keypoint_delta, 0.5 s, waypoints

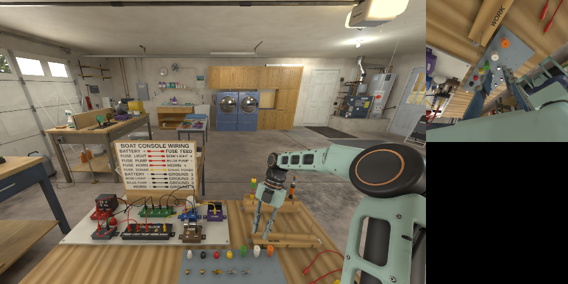R 190 535 448, -24 93 -28, 77 0 -64, 30. Base. Camera 681, 0 34 94, 100 0 0

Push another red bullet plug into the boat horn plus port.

R734575437415438492387437469
